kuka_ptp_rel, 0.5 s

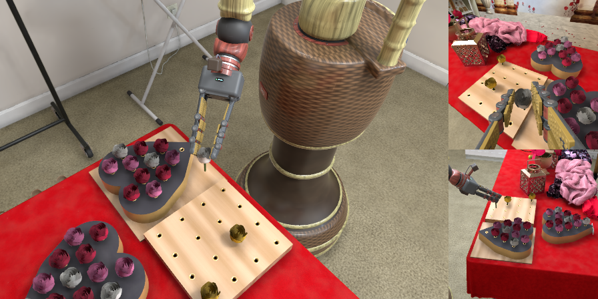R joints -14 7 52 118 136 54 3, 451 264 171, 46 69 -57, 83 -56 -1, 31. Torso joints 249. Camera 561 750 747, -19 -62 -76, -96 29 0

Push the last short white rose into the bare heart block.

PTP_REL {A1 6.59, A2 -0.66, A3 4.83, A4 0.77, A5 12.49, A6 3.79, A7 -3.42}
GRIP(27.5)
